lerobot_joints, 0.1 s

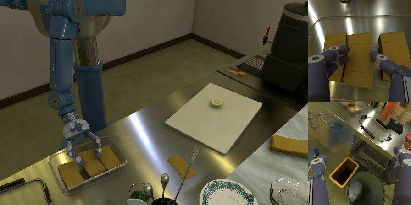R joints 111 37 67 49 -68 -68, 624 -322 166, 29 81 -52, 94 -12 33, 126, tips 0 -75 146, 12 74 147, -12 74 147. L joints 109 -18 87 -92 -32 -130, 648 227 59, 48 49 -73, 62 -78 -12, 41, tips 0 29 145, 12 -28 146, -12 -30 147. Torso joints 838. Camera 1290 490 816, -80 -5 -60, -9 100 4
{"right_j1.pos": 111.2, "right_j2.pos": 37.0, "right_j3.pos": 67.0, "right_j4.pos": 48.9, "right_j5.pos": -67.8, "right_j6.pos": -67.6, "right_grip.pos": 100, "right_thumb_x.pos": 0.0, "right_thumb_y.pos": -74.9, "right_thumb_z.pos": 145.6, "right_index_x.pos": 11.5, "right_index_y.pos": 73.6, "right_index_z.pos": 146.7, "right_middle_x.pos": -11.5, "right_middle_y.pos": 73.6, "right_middle_z.pos": 146.7, "left_j1.pos": 109.3, "left_j2.pos": -17.7, "left_j3.pos": 87.0, "left_j4.pos": -92.1, "left_j5.pos": -32.2, "left_j6.pos": -130.3, "left_grip.pos": 32, "left_thumb_x.pos": 0.0, "left_thumb_y.pos": 29.1, "left_thumb_z.pos": 145.2, "left_index_x.pos": 11.5, "left_index_y.pos": -27.6, "left_index_z.pos": 146.0, "left_middle_x.pos": -11.5, "left_middle_y.pos": -30.3, "left_middle_z.pos": 146.7, "t1.pos": 838.1}

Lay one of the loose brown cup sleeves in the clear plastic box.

{"right_j1.pos": 111.2, "right_j2.pos": 37.0, "right_j3.pos": 67.0, "right_j4.pos": 48.9, "right_j5.pos": -67.8, "right_j6.pos": -67.6, "right_grip.pos": 100, "right_thumb_x.pos": 0.0, "right_thumb_y.pos": -74.9, "right_thumb_z.pos": 145.6, "right_index_x.pos": 11.5, "right_index_y.pos": 73.6, "right_index_z.pos": 146.8, "right_middle_x.pos": -11.5, "right_middle_y.pos": 73.6, "right_middle_z.pos": 146.8, "left_j1.pos": 109.3, "left_j2.pos": -17.6, "left_j3.pos": 87.0, "left_j4.pos": -92.1, "left_j5.pos": -32.3, "left_j6.pos": -130.2, "left_grip.pos": 45, "left_thumb_x.pos": 0.0, "left_thumb_y.pos": 38.2, "left_thumb_z.pos": 145.0, "left_index_x.pos": 11.5, "left_index_y.pos": -35.2, "left_index_z.pos": 147.0, "left_middle_x.pos": -11.5, "left_middle_y.pos": -36.6, "left_middle_z.pos": 146.1, "t1.pos": 838.1}
